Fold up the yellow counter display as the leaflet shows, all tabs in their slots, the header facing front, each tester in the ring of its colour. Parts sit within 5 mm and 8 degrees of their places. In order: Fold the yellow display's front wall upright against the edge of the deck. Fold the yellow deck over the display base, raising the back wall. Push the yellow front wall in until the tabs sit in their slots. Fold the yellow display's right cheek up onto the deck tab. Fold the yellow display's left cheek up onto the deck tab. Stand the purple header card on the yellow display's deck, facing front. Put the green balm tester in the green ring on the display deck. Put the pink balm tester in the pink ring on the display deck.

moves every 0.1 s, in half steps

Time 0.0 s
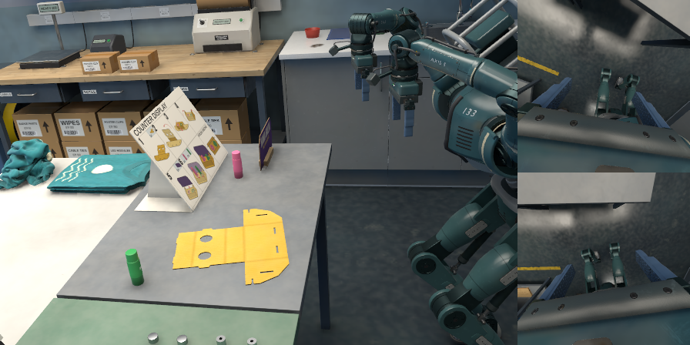C526 R572633645500600500499500600110e618592703 L587631569499600500499500600110e637598518

hold
R500496500 L500496500
R500488500e500488500 L500488500e500488500
R500476500e500474500 L500476500e500474500
R500466500e500462500 L500466500e500464500
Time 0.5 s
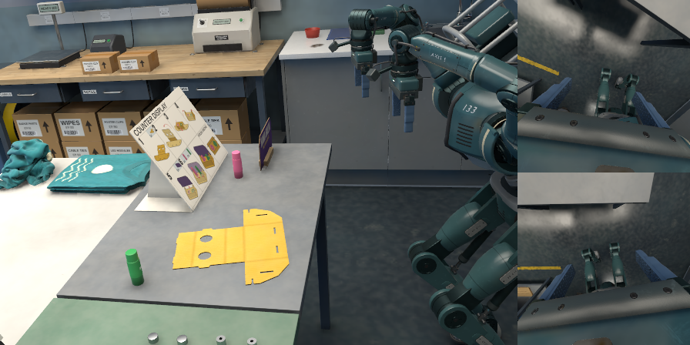C526 R572629645500600500499500600110e618589703 L587627569499600500499500600110e637595518

R500456500e500460500 L500456500e500458500
R500446500e499456498 L500446500e499456502
R500448500e499456498 L500448500e501456502
R500456500e500458500 L500456500e501456502
R500460500e500458500 L500460500e500458500
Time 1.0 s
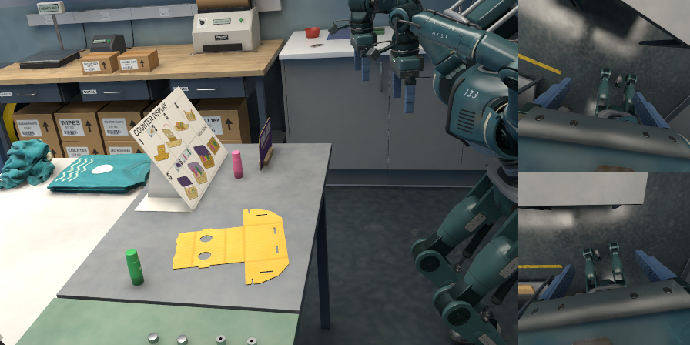C526 R572616645500600500499500600110e618578703 L587614569499600500499500600110e637583519

R500460500e500458500 L500460500e500458500
R500458500e500458500 L500458500e500458500
R500460500e500458500 L500460500e500460500
R500460500e500460500 L500460500e500460500
R500460500e500460500 L500460500e500460500
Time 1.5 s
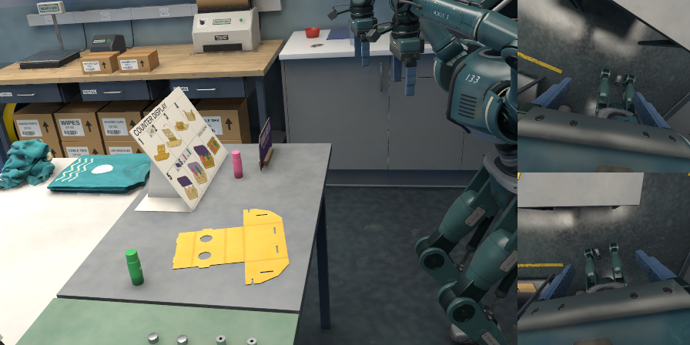C526 R572604645500600500499500600110e618567703 L587603569499600500499500600110e637572519

R500460500e500460500 L500460500e500460500
R500462500e500460500 L500460500e500460500
R500460500e500460500 L500460500e500460500
R500460500e500460500 L500462500e500460500
R500462500e500460500 L500462500e499460498
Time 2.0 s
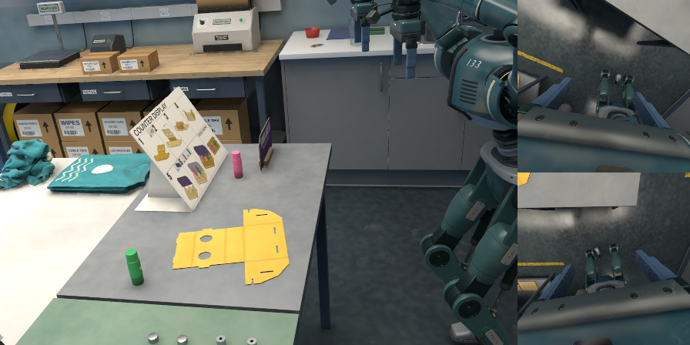C526 R572594645500600500499500600110e618556703 L587592569499600500499500600110e637561519

R500464500e500460500 L500462500e499460498
R500468500e499460502 L500468500e499462498
R500476500e499468502 L500478500e501468496
Re499482502 L500490500e499484498
hold
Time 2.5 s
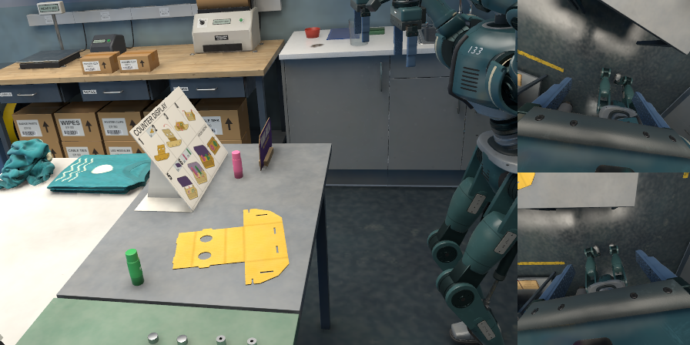C526 R572588645500600500499500600110e618547703 L587586569499600500499500600110e637552518

hold
hold
hold
B501501500
B505504500
B511508499
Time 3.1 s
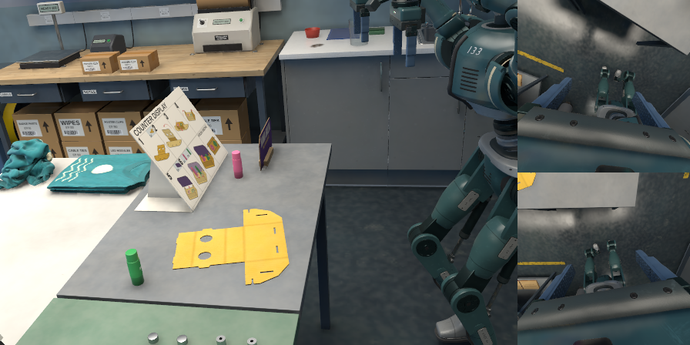C526 R571588644499600500499500600110e617547702 L586586568499600500499500600110e637553518

B518513499
B525518498
B531522498
B536526497
B540529497
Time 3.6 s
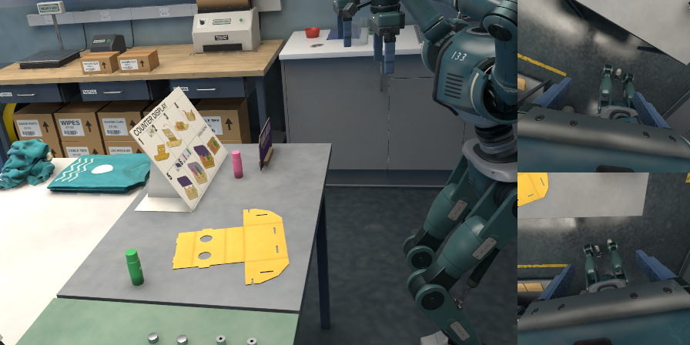C526 R556588633499600500500500600110e604547693 L570586558499600500500500600110e622553508

B544532497
B548534497
B550536497
B551537496
B552537496
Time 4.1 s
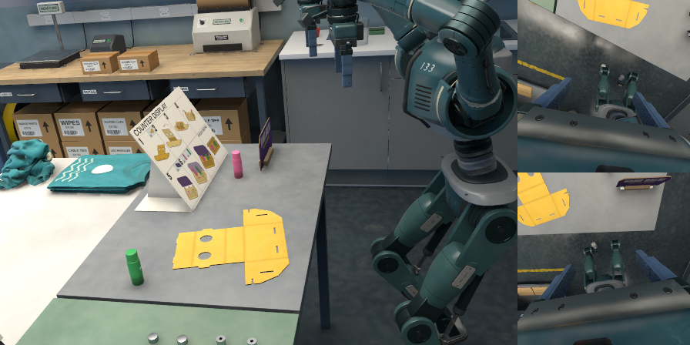C526 R529588615500600500501500600110e579547674 L543586539499600500501500600110e595553489

B552537496
B550536497
B548534497
B545532497
B541530497
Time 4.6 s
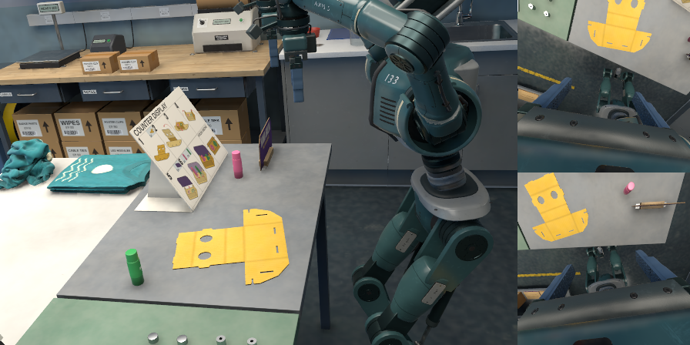C526 R503588598500600500502500600110e553547656 L516586522499600500502500600110e567553471

B536527497
B531523498
L502498501 B526518498
B520513499
B513509499
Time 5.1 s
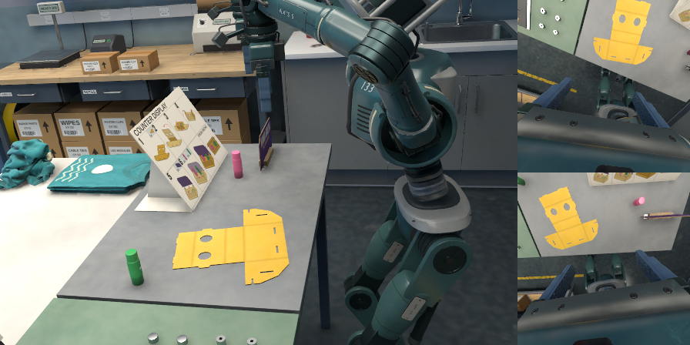C526 R488588588500600500503500600110e538547645 L500586512499600500503500600110e550553460

B506505500
hold
hold
hold
hold
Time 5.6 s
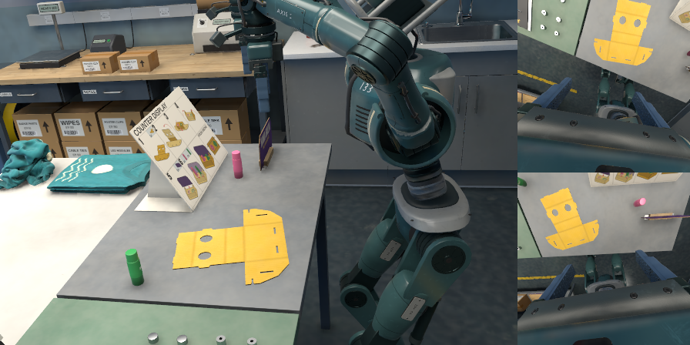C526 R488588588500600500503500600110e536547644 L500586512499600500503500600110e548553459

hold
hold
hold
R501516498492512488500 L490514507500508500500e483510499
R501530496487526475500 L475534513500518500496e463522500
R498538494483534469500 L453562526500532500500
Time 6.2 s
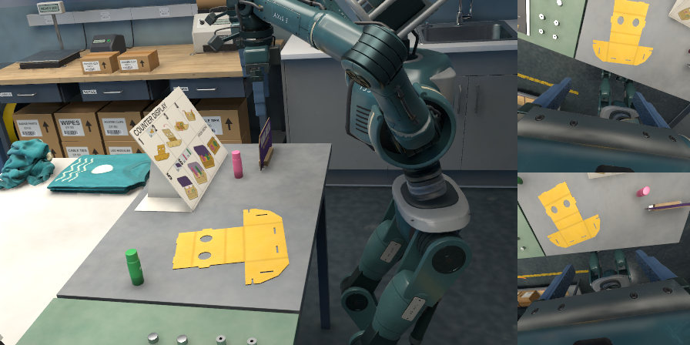C526 R488591587508600494512505599110e534549645 L498589513499600500509500600108e544555459

R500536492483536468497 L435582535500544500493
R502536491483540463500 L428594541500552500500
R499536490482542459500 L425600544500554500496e428532533
R497538488481546453500 L423604543500556500500e430536538
R496540487482550449500 L421602543500556500495e429542545
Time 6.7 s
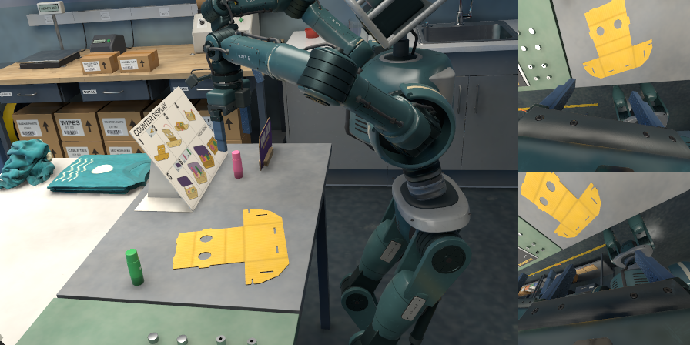C526 R488601584536588470551508585107e526558649 L479614524500600499553500585097e526563466

R494540485482556443500 L423602543502556501500e432550546
R489540484481558439500 L423602544502556501496e436554551
R487542483479562433500 L423602543501554502500e436560560
R482542482476564428497e486576552 L421602543501554502496e441564564
R479542483474566424500e494584560 L423602543501554502500e447570569
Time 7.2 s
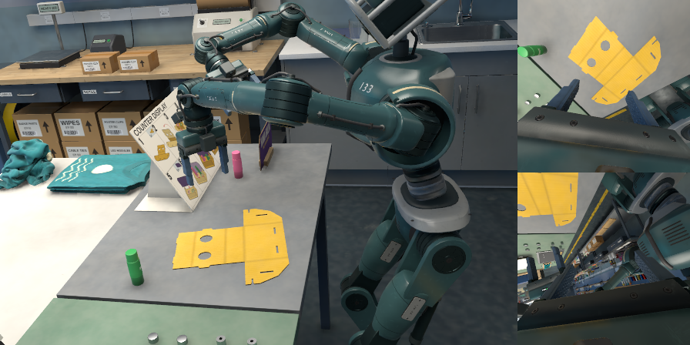C526 R485612580550551430586478546107e520574659 L458641536501600500588499547084e508579482

R475544486474568422497e507580562 L426604541501552502500e452574574
R476542488474570422500e522568564 L437610536501544502500
R477540492474570424500 L448616529501536502500
R479536498478572429500 L457618523499528502500
R481534505482572435500 L466614518499520502497
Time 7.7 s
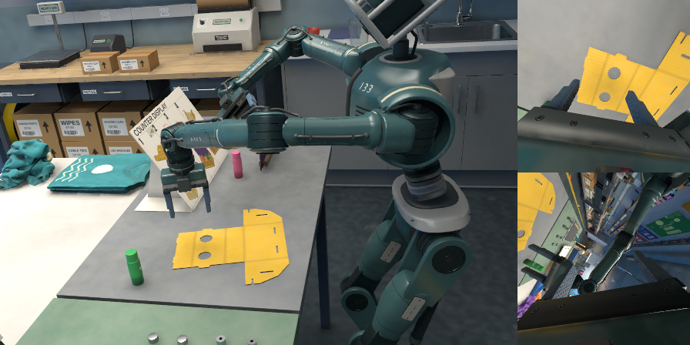C526 R479624577511505401566425504104e527593676 L442672545501600500599499511084e499601500

R485532513490570441497e562538557 L476592511501512502500
R486530518497566447500 L485564506501508502500
R489530520506556457500 L490534503
R489532522511546464500 L496516501
R488534522512540468500 L498506501
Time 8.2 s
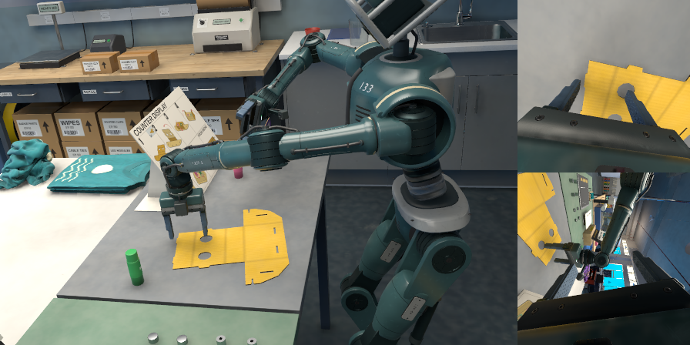C526 R476632582458510410521404479101e542603689 L438687547500600500600500504081e499613508

R488538522512534468500 L499502498
R486540523512528470500
R484538523512526470500
R477546521513528463500
R470564519511532451500
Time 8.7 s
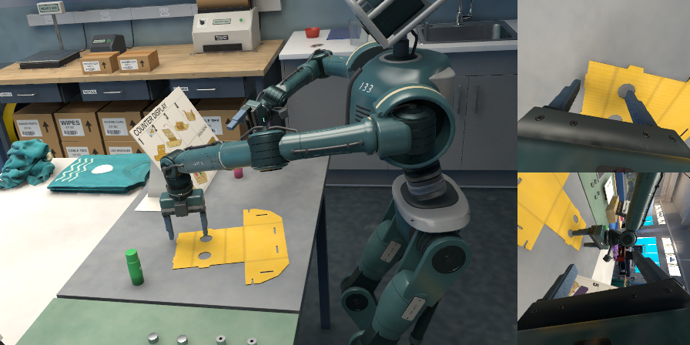C526 R472643588442536427483407468101e546618690 L438687547500600500600500504081e499613508

R466576512508532442500
R468578499505530438500
R474576480501524437500e434504458
R480572466495520437500
R487562454491518438500
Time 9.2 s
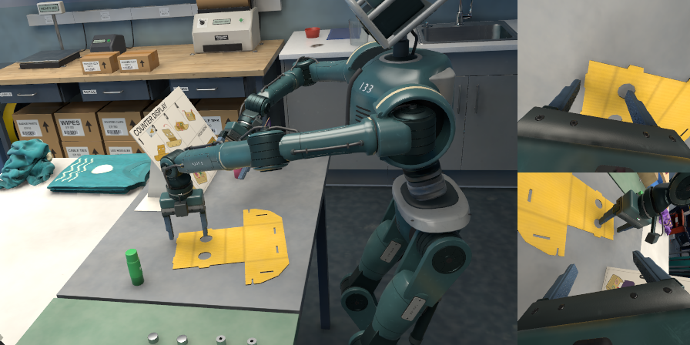C526 R464663586456568442429434477101e531621680 L438687546500600500600500504081e499613508

R495554445488516441500
R502546439487512446500
R507538438486510450500
R511530437487508454500
R514524438488506456500
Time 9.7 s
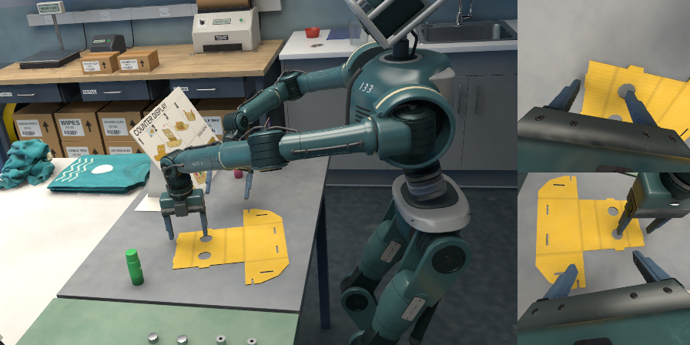C526 R465675569486576436403475492101e518627665 L438687547500600500600500504081e499613508

R516518439486504458500
R519514443487504460500e481522453
R515518458490502472500e488520464
R505528480e497516480
R501532496
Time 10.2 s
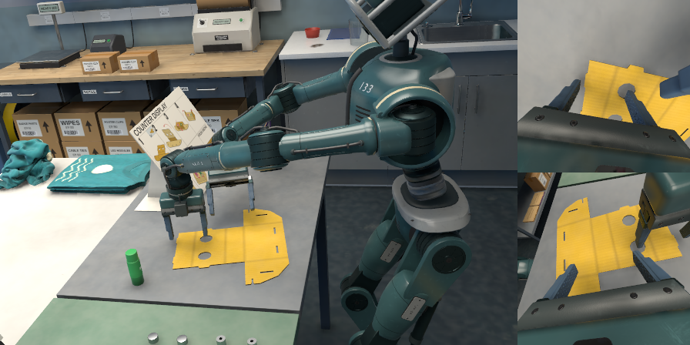C526 R469681557506570429400504495101e513633653 L438687546500600500600500504081e499613508

R499528502
R501520502
R500510500
R500504500
hold
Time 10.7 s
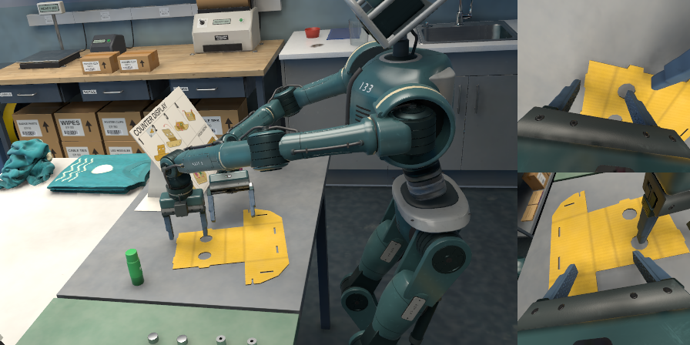C526 R469686557505570429400503496101e514636653 L438687546500600500600500504081e499613508

hold
L500502500
L498512501
L496522501500500500496
L496522501
L498514501500500500478
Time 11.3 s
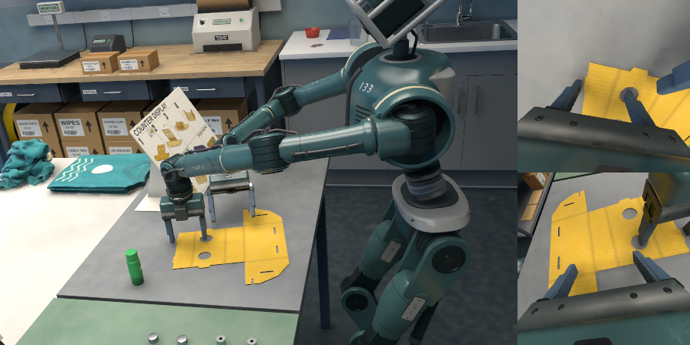C526 R469686557505571429400503496101e514636653 L437691547500600500600500504077e499616510

L500508500
hold
hold
L500504500501500502500
L500498500499500513500e497470474
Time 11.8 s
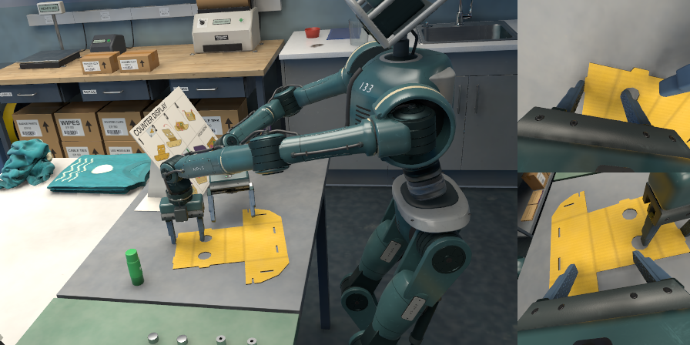C526 R469685557505571429400503496101e514636653 L437691547499600500600501504067e499616510

L500490500499500527500
L502484499497500542500
L504482499498500551500e505444438
L508480498497502555500e508456448
L510482499496502559500
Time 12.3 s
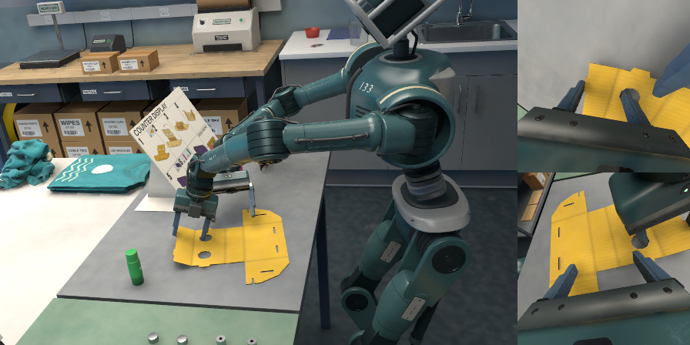C526 R469686557505571429400503496101e514636653 L438687546461592498592539504066e499602495

R500508494 L507490502498500538500
R505522482501500498500 L499504502501500489500e499516496
R508532477503500497500 L492514500502500454523
R504526486 L493518498503500445500
R501518498 L499518502502500448500
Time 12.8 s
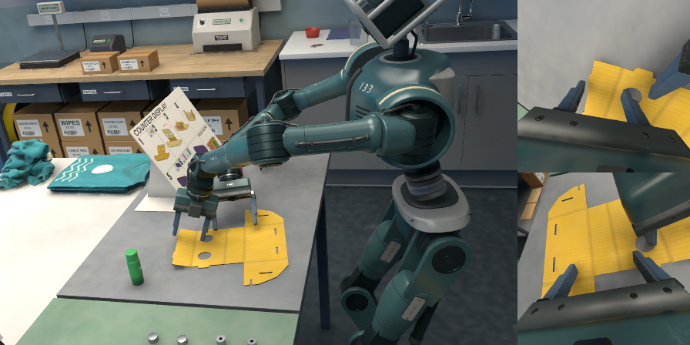C526 R470691554506572430400504495101e513638649 L437688546470595498595530504069e499605496

R501516502 L499518502503500451500
R501516502 L501514502502500464500
R501516502 L500506500502500479500
R501516502
hold
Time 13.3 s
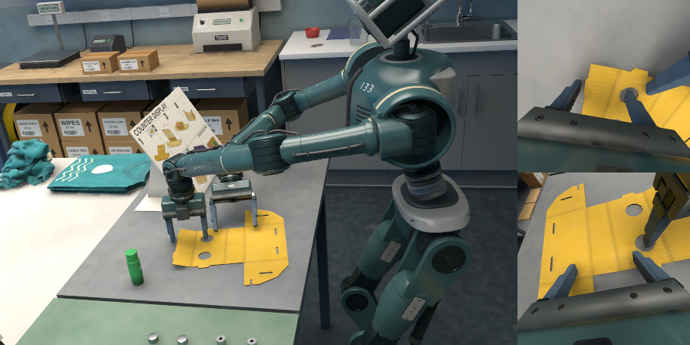C526 R470691554505571429400502496100e514639650 L438690547499600500600501504078e499615507

L498502499
hold
hold
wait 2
L494502500
hold
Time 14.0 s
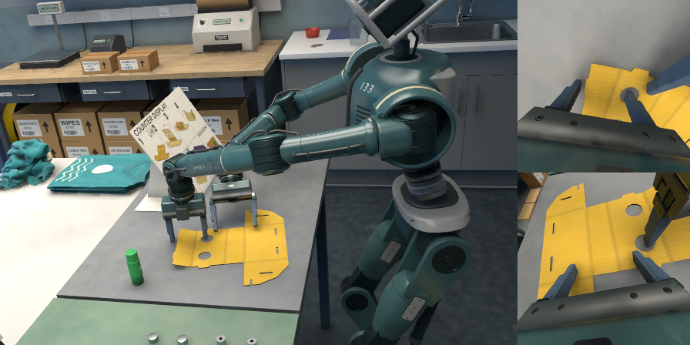C526 R470691554505571429400502496100e514639650 L437690547498600500600502504078e499615507

hold
hold
R501522502 L509504502499504496500
R501528502 L515504502498506494500
L517490501
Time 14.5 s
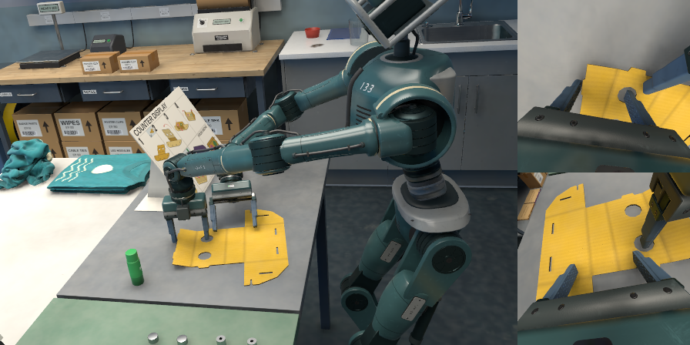C526 R469691553504570429400501496100e514639650 L439691547500600500600500502078e499615507

L516474500
R507528504 L523468500
L527472501
L534476501e501466466
L539480499e503464468
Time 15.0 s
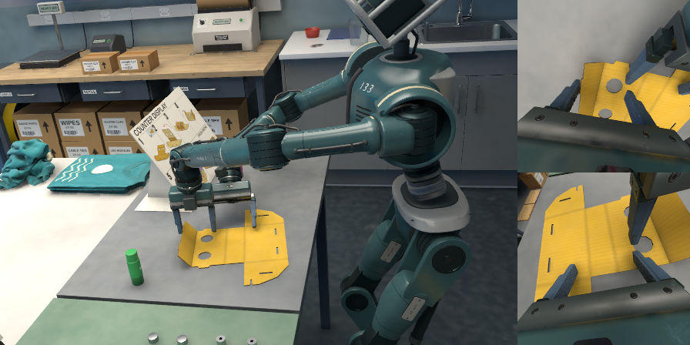C526 R469691553504570429400501496100e514639649 L445683547499600500600501501079e499608499

L544490500
L546500500
L546512500
L542522501
L534526501
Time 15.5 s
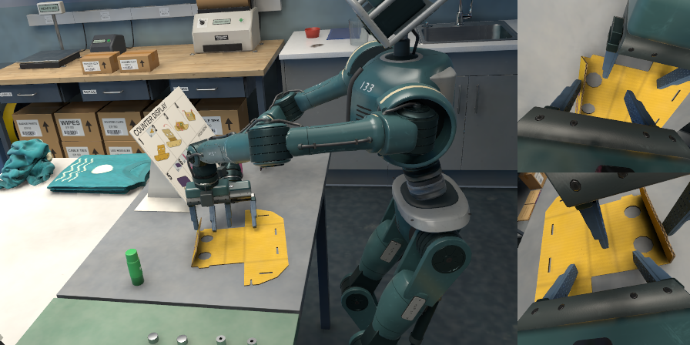C526 R469691553504570429400501496100e514639649 L456682547499600500600501502078e500603492

L523524500501500496491
L506514498
L491498498499500496481
R507520504 L468482497498500494500
R507514504 L449474496499500490481
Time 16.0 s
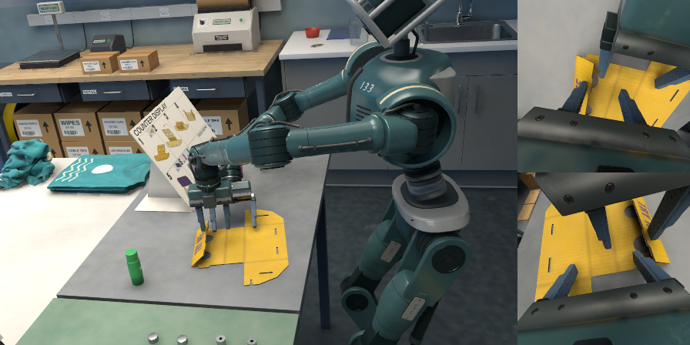C526 R469691553504570429400501496100e514639650 L456682547501600500600499502056e500604492

R505510505 L434486487501500487500
R505506503504504493500 L432504482501500487480
R510496499503516489500 L451520474499500490500
R520486498503528487507 L472528473500500494484
R541484499501522489500e505478532 L485526475
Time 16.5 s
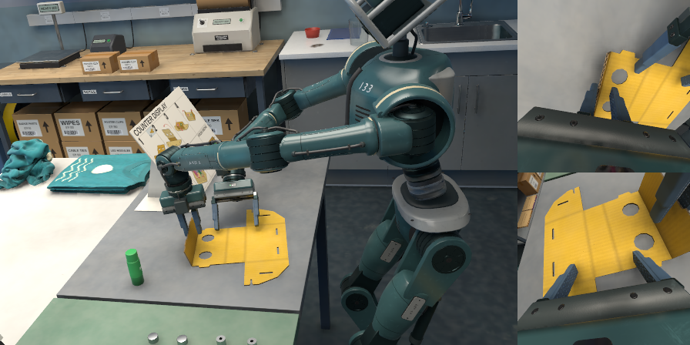C526 R472690553500571430400507507104e515637652 L442684542511599500599489502019e499613504

R558488498499510496506 L493518481500500500489
R560496500499502498500 L497512490e502498499
R554502499 L499506496499500502492
R534508501
R515514500
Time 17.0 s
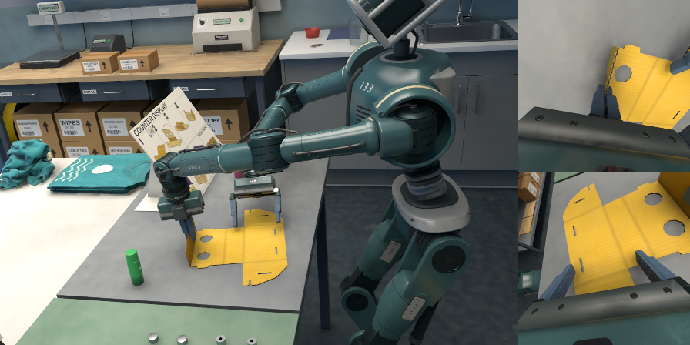C526 R485689553498571430401508511110e517635659 L441686540511599500599489502002e499613504

R504514501
R500516500 L500506500
R498518501 L500500500
R498520501 L500488500499500504500
R500520500 L506470500499500517500
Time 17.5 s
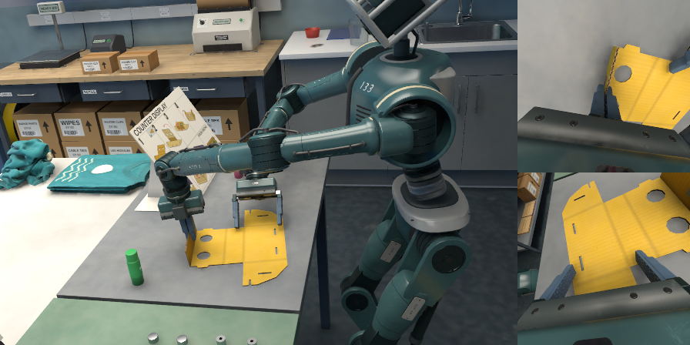C526 R486690553497571429401507511109e518636659 L441685540509600500600491502002e499612503

L513456501499500527500
L523454500500500535500
L531454500501502539500
L540456501499502542500
L552458502498502544500e529428455
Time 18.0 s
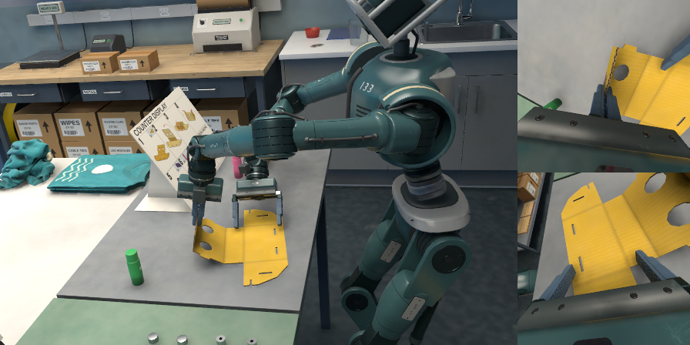C526 R485691553496570429401505511110e518636659 L448673539473596499596527502002e503594483

R502520501 L563464503498502546500e528438465
L538482504499504527500e514472484
L497508503500504500518e499500502
R503512503 L465524502501502481500
R505506503 L460530499500500471531
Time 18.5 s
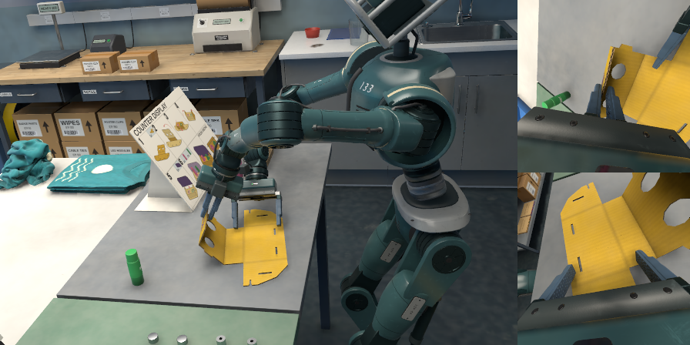C526 R485691553496570429401505511110e518636659 L452670540457590499590543501014e506588480

R506498500 L462540498500500463500
R508488500 L471552500500500456530
R521486500 L488550501501500458500
R535490500 L504542501500500465527
R537498500 L516536500501500475500
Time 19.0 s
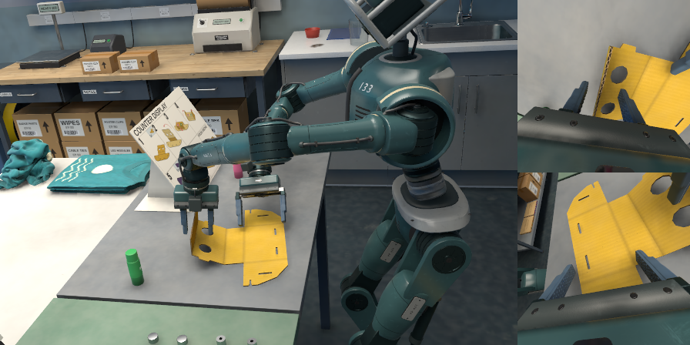C526 R490688553498571430401508511110e518635660 L447681540492600499600508502059e500602490

R527504501 L521534500501500483520
R515506500 L519526501500500492500
L515514500
L510504499500500500500
R500502500
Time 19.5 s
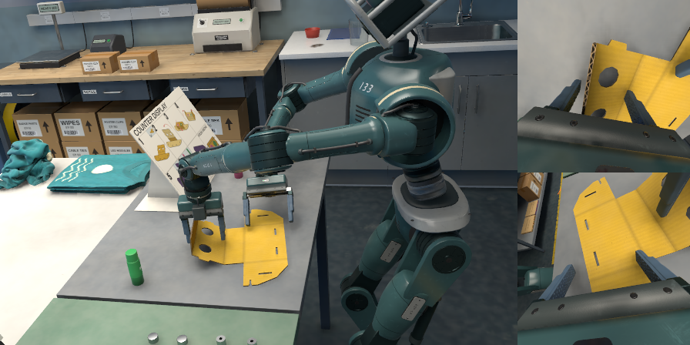C526 R493689553498571430401508511110e519636662 L451687540500600500600500502079e500606490

hold
hold
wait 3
L502500499
hold
hold
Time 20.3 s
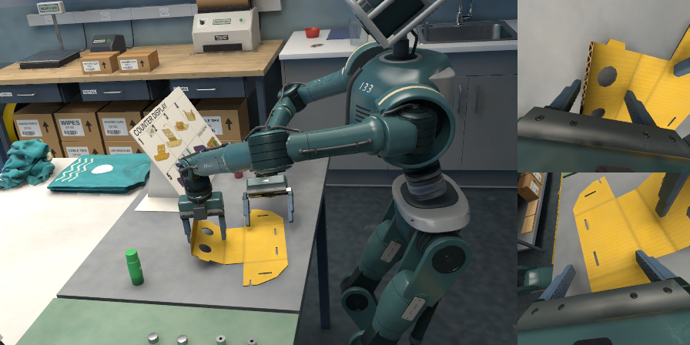C526 R493689553498571430401509511110e519636661 L451687540500600500600500502079e500606490

R498508499 L508508498504502499500e502494493
R497516497 L514510498508502500500e503498482
R499520496e496504493 L518494499
R500522500501498498500 L523472500
R501522502 L530454502
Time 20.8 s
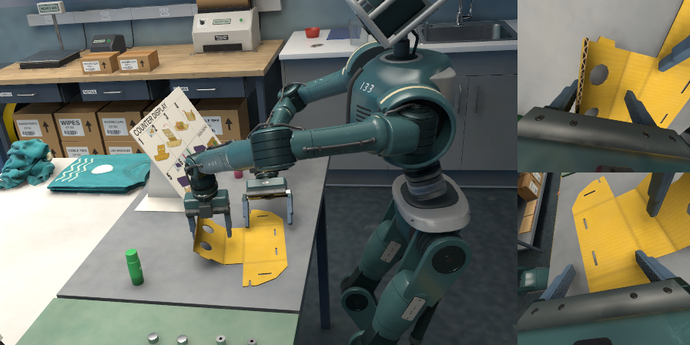C526 R492691553497570429401506510110e519636661 L456684539500600504600500501080e501603486

R502522499 L540446501
L556438501
L575434500e524444460
L594438501501500504500e531438456
L609450503500500508500
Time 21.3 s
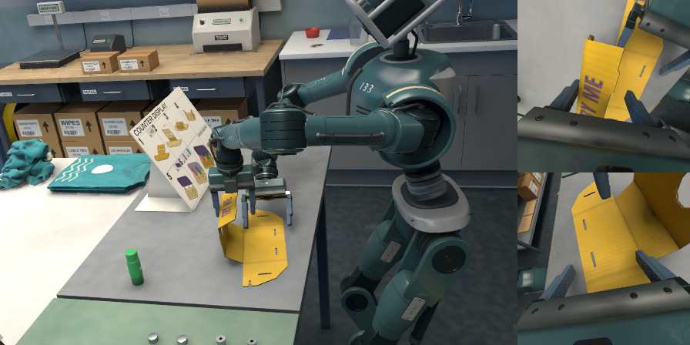C526 R492691552496570429401505510110e519636661 L476668540497600504600503501079e507590475

L613476502499500511500
L604500502499500511500
R505518505 L592522501500500508500e509488493
R505516505 L575534502500500508500
L550542500500500508500
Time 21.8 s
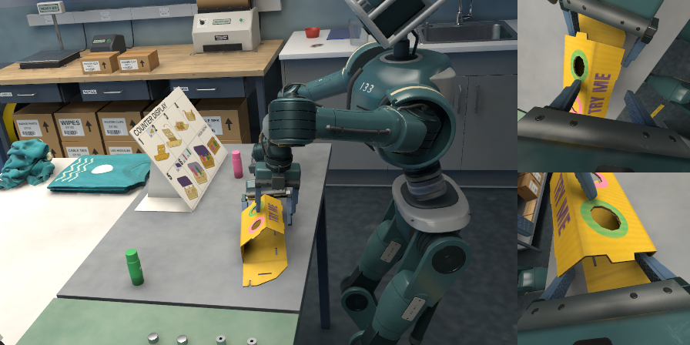C526 R492691553497570429401505510110e519636661 L500671540486599503599514501079e511584471

R505514503 L529542500500500506500
L515538500
R502514501502502493491 L508532500500500500500
R501512502 L504522499
R501512502504500493482 L500514500
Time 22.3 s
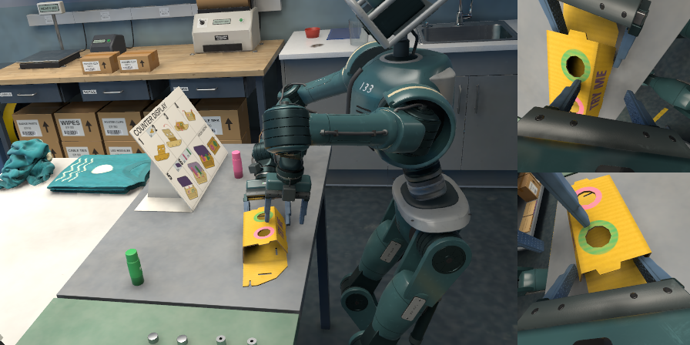C526 R492691553497570429401506511096e519636661 L503678540483598503598517501079e509588473

R497512503 L498508499
R493510504502500493485 L499506498
R493510504 L500506500
R493510504 L500508500
R492508502 L500508500
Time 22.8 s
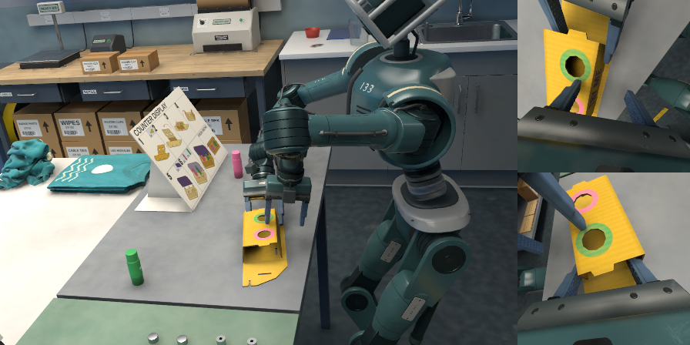C526 R491691553498571429401507510076e518636660 L504679540483598503598517501079e508589473

R492506502
L498504499
hold
hold
hold
R498500507502504499500 L496506499
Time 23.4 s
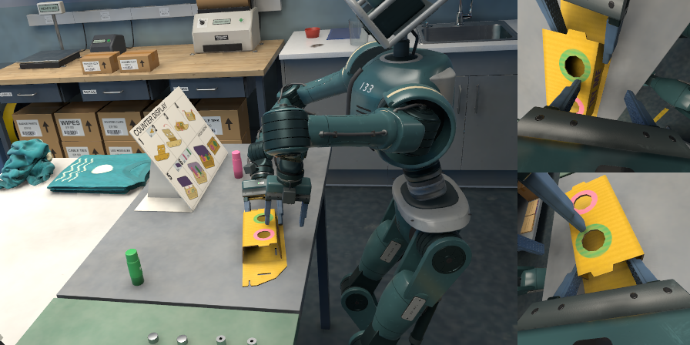C526 R490691553499571429401508510076e518636660 L503680540482598503598518501079e508589473

R499496511502506501505 L491508498
R500494523501510504500
R500494531499514504516 L498506499
R495496526501510504500
R487498514501504504520
